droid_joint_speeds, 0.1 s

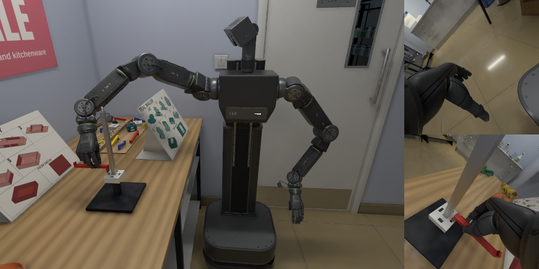R joints -44 135 -21 64 25 48 109, 515 -553 949, -9 12 -99, 98 18 -7, 8, tips 14 28 106, 18 50 106, 3 47 105, -8 34 55, -18 33 50. L joints -14 47 -68 82 -58 -40 123, 171 269 468, 0 0 -100, -100 0 0, 81, tips 13 10 103, 18 -89 104, 3 -90 105, -11 -90 102, -24 -88 86. Torso joints 667. Base. Camera 1235 -91 1386, -91 -10 -39, -10 99 -2

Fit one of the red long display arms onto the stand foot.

[-0.05, -0.04, 0.06, -0.01, -0.03, -0.04, -0.01, 1.00, 0.000, 0.000, 0.000, 0.000, 0.000, 0.000, 0.000, 0.000, 0.000, 0.000, 0.000, 0.000, 0.000, 0.000, 0.000, 0.00, 0.00, 0.00, 0.00, 0.00, 0.00, 0.00, 0.00, 0.000, 0.000, 0.000, 0.000, 0.000, 0.000, 0.000, 0.000, 0.000, 0.000, 0.000, 0.000, 0.000, 0.000, 0.000, 0.000, 0.000, 0.000, 0.00]
